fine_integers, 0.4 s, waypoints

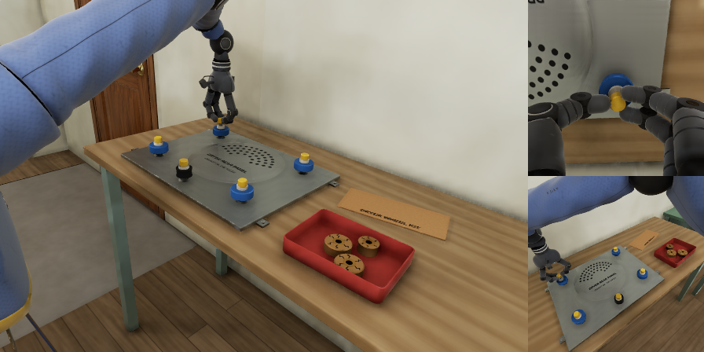R 845 242 59, 1 0 -100, -1 100 0, 11, tips 0 -18 158, 15 15 160, -15 16 160. Base. Camera 140 -768 466, 60 66 -45, 76 -65 6
84525,24246,5908,-81,31359,48,1070,0,-1777,15763,1517,1513,15960,-1517,1574,15978,0,0,0

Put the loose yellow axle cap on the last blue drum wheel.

84525,24246,4908,-208,31392,8,0,0,-1122,15474,1517,858,15656,-1517,973,15720,15,17,-1
